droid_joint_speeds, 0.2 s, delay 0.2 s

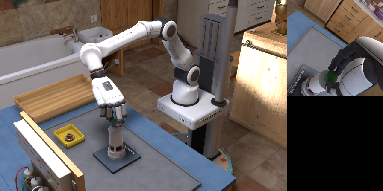R joints -1 27 71 9 95 -121, 662 145 209, 2 0 -100, 7 100 0, 27, tips 21 39 177, 33 89 178, 9 87 179, -14 61 79, -31 60 72. Torso joints 374. Base. Camera 1261 1040 972, -55 -66 -51, -76 65 0

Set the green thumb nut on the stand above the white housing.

[-0.04, 0.37, -0.54, -0.47, 0.83, -0.98, 0.91, 0.000, 0.000, 0.000, 0.000, 0.000, 0.000, 0.000, 0.000, 0.000, 0.000, 0.000, 0.000, 0.000, 0.000, 0.000, 0.000, 0.000, 0.000, 0.00]
